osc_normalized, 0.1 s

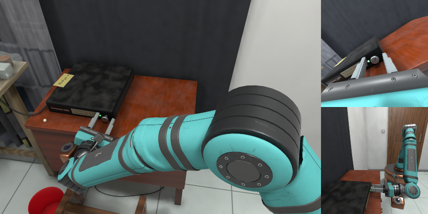R 852 -442 684, -5 -100 0, -94 5 -34, 46. Camera 566 133 1337, 11 -71 -69, -99 -15 0

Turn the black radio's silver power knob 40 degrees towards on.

[0.004, 0.050, 0.000, 0.000, 0.000, 0.000, 0.16]
